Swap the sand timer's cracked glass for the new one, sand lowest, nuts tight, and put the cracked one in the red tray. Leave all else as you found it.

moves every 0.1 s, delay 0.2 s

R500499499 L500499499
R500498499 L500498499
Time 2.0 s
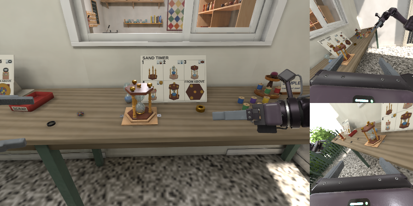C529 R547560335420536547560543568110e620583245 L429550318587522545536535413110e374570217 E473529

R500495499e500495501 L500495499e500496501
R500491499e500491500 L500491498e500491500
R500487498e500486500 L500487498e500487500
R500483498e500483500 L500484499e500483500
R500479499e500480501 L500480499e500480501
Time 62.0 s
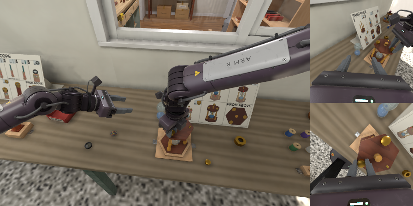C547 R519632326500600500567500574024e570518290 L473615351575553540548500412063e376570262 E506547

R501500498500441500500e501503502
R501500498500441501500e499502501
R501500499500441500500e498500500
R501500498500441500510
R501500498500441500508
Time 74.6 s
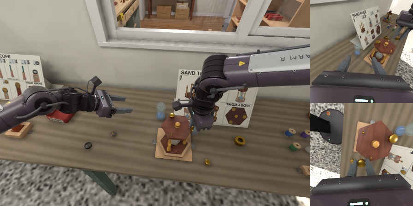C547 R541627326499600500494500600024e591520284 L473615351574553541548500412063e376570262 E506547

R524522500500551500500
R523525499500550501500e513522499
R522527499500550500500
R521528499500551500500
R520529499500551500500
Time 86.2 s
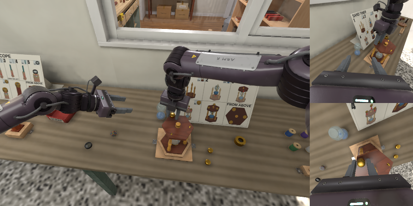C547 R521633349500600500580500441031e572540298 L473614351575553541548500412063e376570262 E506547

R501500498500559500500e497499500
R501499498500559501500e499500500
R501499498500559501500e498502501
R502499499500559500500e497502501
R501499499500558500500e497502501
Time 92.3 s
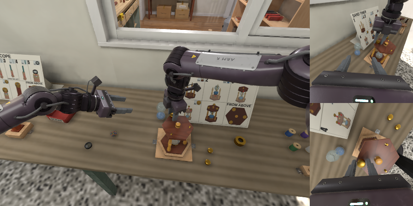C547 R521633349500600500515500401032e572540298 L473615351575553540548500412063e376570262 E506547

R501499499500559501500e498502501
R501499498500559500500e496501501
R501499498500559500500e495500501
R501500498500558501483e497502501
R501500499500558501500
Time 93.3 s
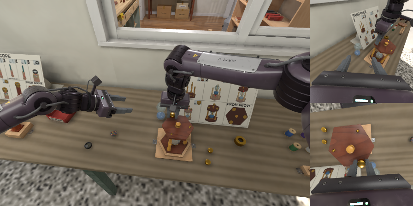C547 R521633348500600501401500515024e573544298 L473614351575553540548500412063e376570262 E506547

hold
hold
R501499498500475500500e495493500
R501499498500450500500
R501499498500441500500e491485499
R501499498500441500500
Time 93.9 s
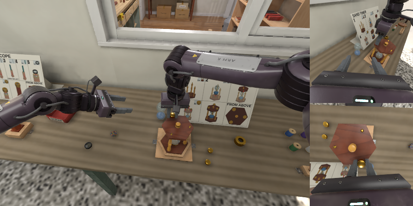C547 R521633349500600501401500490024e573543298 L473614351575553541548500412063e376570262 E506547

R501499498500441500500
R501499498500442500500e490486498
R501499498501441500500
R501499498501441500500
R501499498501442499500e487486497
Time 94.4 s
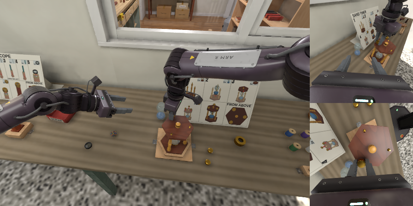C547 R521633349499600500466500406024e570534297 L473615351575553540548500412063e376570262 E506547

R501499498501441499500
R501499498501441500500e493495499
R501499498501441500500e497501501
R501500499500442500500e497502501
R501500499500442500500e497502501
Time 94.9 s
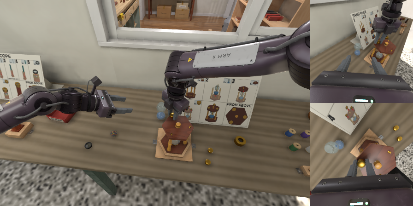C547 R522632349500600500570500429024e566527295 L473615351575553540548500412063e376570262 E506547

R501499498501441500500e499503501
R501499498501441500500e500503501
R501499498500441501500e499502501
R501500498500441501500e498501501
R501499498500441500500e498502501
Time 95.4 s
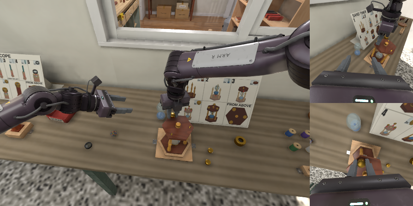C547 R521632349500600500595500532024e565527295 L473614351575553540548500412063e376570262 E506547

R501499498500441500500e499503501
R501499498500442500500e499503501
R501499498500441500500e498502501
R501499498500441500500e498502501
R501499498500441500510
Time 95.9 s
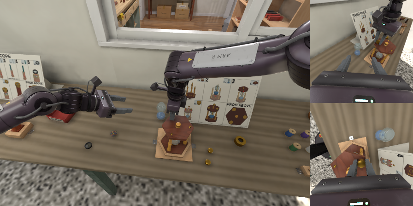C547 R521632349500600500513500599024e565527295 L473615351575553540548500412063e376570262 E506547

R501499498500441500508
R501499498500450500500
R501499498500491500500
R501499499500535501500e511517506
R502500500500555501500e516526509
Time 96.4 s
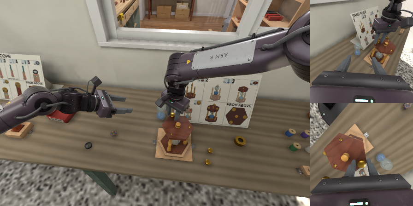C547 R521632348500600500425500566034e562523294 L473615351575553541548500412063e376570262 E506547

R503500500500559500500
R501499499500559500500
R500499498500559500500
R500499498500559500500
R501499498500559500500e502513503
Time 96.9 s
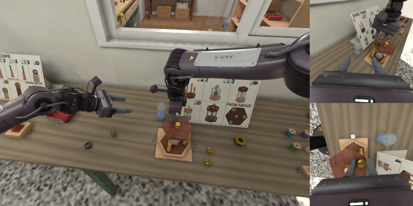C547 R521633349500600500530500595032e570534297 L473615351574553541548500412063e376570262 E506547

R501500498500558500500
R501500499500558500500e501512502
R501500499500559501500e500506501
R501499499500559501500e498502501
R501499498500558500500e496501501
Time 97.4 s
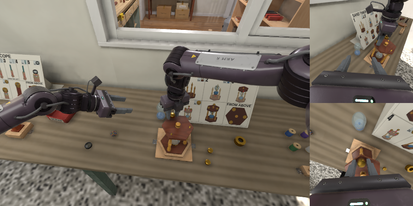C547 R521632349500600500597500525032e572540298 L473615351575553540548500412063e376570262 E506547

R501499498500558500500e495500501
R501499498500559500500e497502501
R501499499500559501500e497501501
R501500499500559501500e497502501
R501499498499559500500e496502501
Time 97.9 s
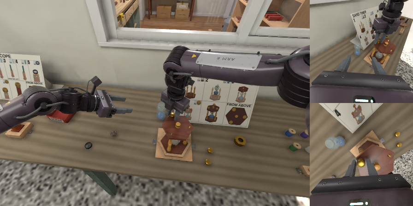C547 R521632349500600500565500424032e572540298 L473615351575553541548500412063e376570262 E506547

R501500498499558500500e495501501
R501500499500558500500e495500501
R501499499500559500500e497502501
R501499498500559501500e498501501
R501500498500559501500e497501501
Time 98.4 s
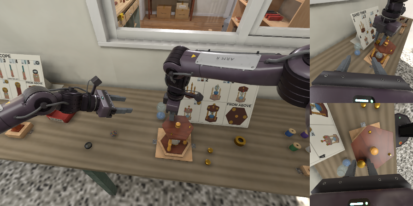C547 R521632349500600500450500413032e572540298 L473614351575553540548500412063e376570262 E506547

R501499498500559500483e497503501
R501499498500558500500
R501499499500554501500
R502499499500534501500e500506501
R502500498500512500500
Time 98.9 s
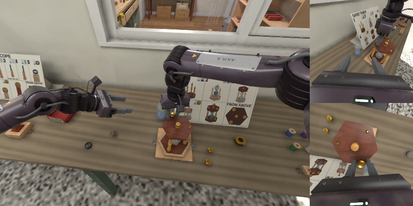C547 R521632349500600500400500495032e573541298 L473615351575553540548500412063e376570262 E506547

R501499498
hold
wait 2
R501499498500475500500
R501499498500450500500
R501499498500442499500
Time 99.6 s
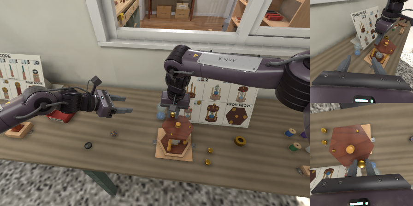C547 R521632349499600500401499515024e573543298 L473614351575553540548500412063e376570262 E506547

R501499498501442499500e490485499
R501499498501441500500
R502499498501441500500
R501499498501441499500e488486498
R501500499501441499500
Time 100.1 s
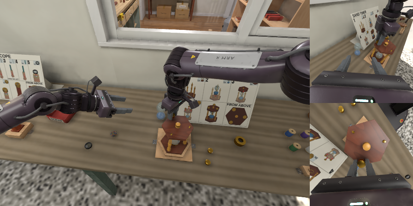C547 R521633348499600500437500422024e571536297 L473615351575553541548500412063e376570262 E506547

R501500499501441500500e487486497
R501500498501441500500
R501499498501442500500e493494498
R501500498501442500500e497500500
R502500498501441500500e498502501
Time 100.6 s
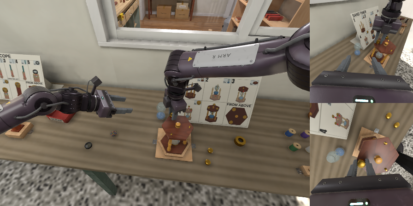C547 R521632349500600500543500410024e565527295 L473615351575553540548500412063e376570262 E506547

R502500498501441500500e500502501
R501500498500441500500e500505502
R501500498500441500500e499504502
R501500498500441500500e498502501
R501500497500441500500e498501500
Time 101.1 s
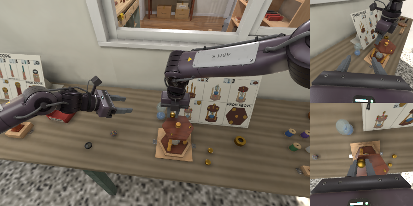C547 R521632349500600500600500499024e565527295 L473614351575553541548500412063e376570262 E506547

R502500497500442500500e498502501
R502500498500442500500e498502501
R502500498500441500500e497502501
R502500498500441500500e497502501
R502500498500441500500e498502501
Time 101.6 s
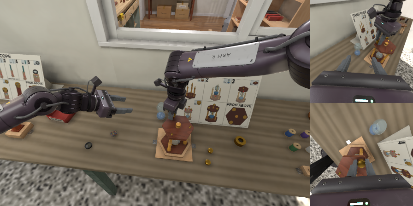C547 R521632349500600500545500589024e565527295 L473615351575553541548500412063e376570262 E506547

R502500498500441500510e496500500
R502500498500442500508
R502500498500450500500
R502499498500491500500
R500499499500535500500
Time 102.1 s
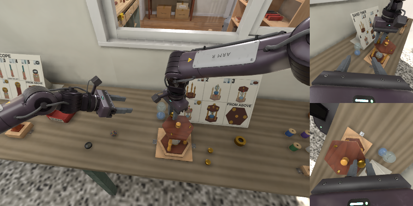C547 R521632349500600500439499579024e564524294 L473614351575553540548500412063e376570262 E506547

R500500500500555501500e513524509
R501499499500559501500
R502499499500559500500
R501499499500559500500
R500499498500558500500
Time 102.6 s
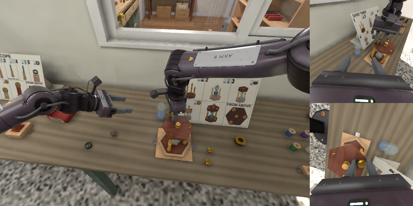C547 R521632349499600500486500599032e568531296 L473615351575553541548500412063e376570262 E506547

R501499498500558500500e502514503
R501500498500559500500
R501500499500559501500e502511502
R501500499500559501500e499504501
R501499499500559500500e497503501
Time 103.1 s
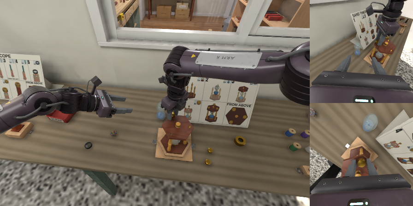C547 R521632349500600500583500556032e572538298 L473614351575553540548500412063e376570262 E506547

R500499498499559500500e496502501
R501499498499558500500e496501501
R501499499500558500500e497501501
R501500498500559500500e496500501
R501500498500559500500e496501501
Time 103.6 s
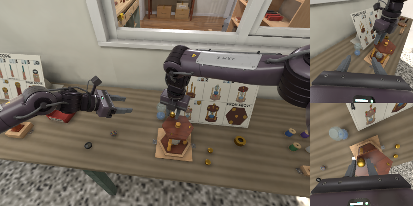C547 R521632349500600500586500449032e572540298 L473614351575553541548500412063e376570262 E506547

R501499498500559500500e497503501
R501499499500559501500e497501501
R501499499500559501483e498502501
R501499498500559500500e497502501
R501500498500550500500e496502501
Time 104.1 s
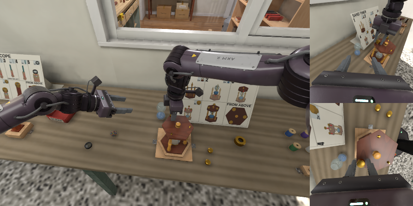C547 R521632349500600500492500400032e572540298 L473615351575553540548500412063e376570262 E506547

R501499499500509500500
R501499498500465500500
R501499498500445500500
R501499498500441500500
R501499498500441500500
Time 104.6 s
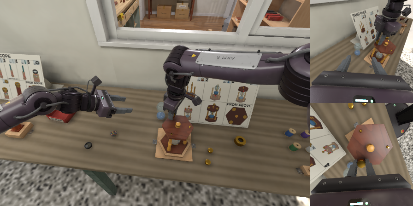C547 R521632349500600500455500411024e572538298 L473614351575553540548500412063e376570262 E506547

R501499498500441500500
R501499498501441500500e488484497
R501499497501441500500
R501499497501441500500
R501500498500441500500e491495499
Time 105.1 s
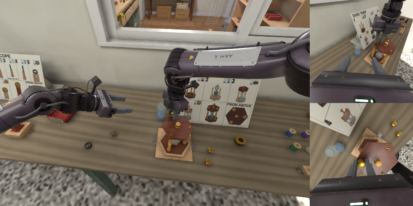C547 R521632349499600500561500421024e568530296 L473614351575553540548500412063e376570262 E506547

R501500498500441500500e495501501
R501500498500442500500e498502501
R501500498500441500500e498502501
R502500498501441500500e498502501
R502500497501441500500e499502501
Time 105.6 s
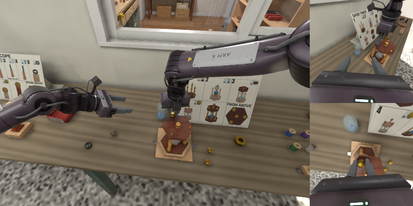C547 R521632349500600500598500521024e565526295 L473614351575553540548500412063e376570262 E506547

R502499497500441500500e499503501
R502500498500441500500e498504502
R502500498500442500500e498504502
R502499498500442500500e497502501
R502499498500441500500e495499500
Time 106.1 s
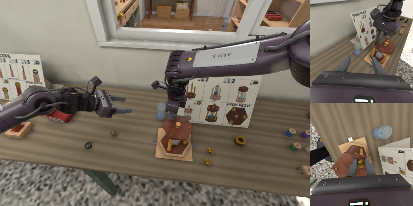C547 R521632349499600500523500597024e565526295 L473614351575553540548500412063e376570262 E506547

R501499498501441499500
R501499499501445500500
R501498499500466500500
R501496498
hold
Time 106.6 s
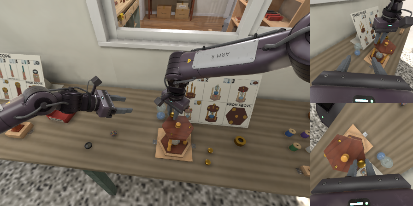C547 R521632349499600500424499565024e563523294 L473614351575553540548500412063e376570262 E506547

R501498499500500500500
hold
hold
R502488498500501500500
R507479498500505500500
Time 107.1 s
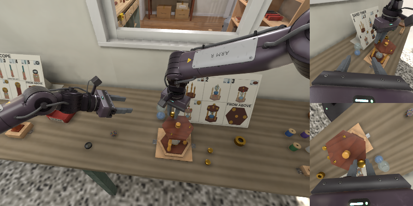C547 R521631349500600500418500557024e562522294 L473615351575553540548500412063e376570262 E506547

R523481498500521500500
R540490497500537500500e534504497
R548501497500546501500e545518500
R548510497500549500500e546529501
R544519497500550500500
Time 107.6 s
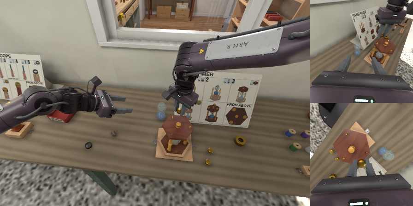C547 R531624348500600500439500579024e571519291 L473614351575553540548500412063e377570262 E506547

R538527497500550500500
R533534497500550500500
R531538498500550500500
R530541498500550500500
R529543498500549500500
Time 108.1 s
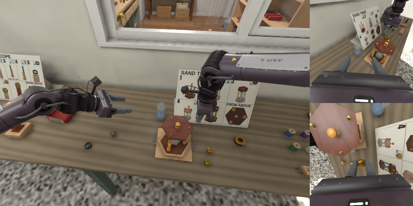C547 R553637347500600500529500596024e591535290 L473615351574553541548500412063e376570262 E506547

R528544498500548500500
R526543498501546500500
R518543498501532499500
R509540498501516500500
R503530498500506500500
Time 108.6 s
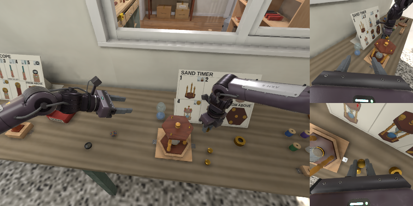C547 R569663346500600500596500528024e598557289 L473615351574553540548500412063e375570262 E506547

R501518499500502500514
R499507499501500500500
R500501499
hold
hold
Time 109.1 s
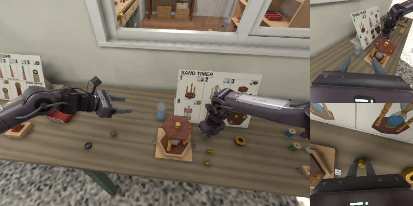C547 R570675346500600500598500519024e596563289 L473615351574553540548500412063e376570262 E506547

hold
hold
hold
hold
R501487498
R500472498500499500506
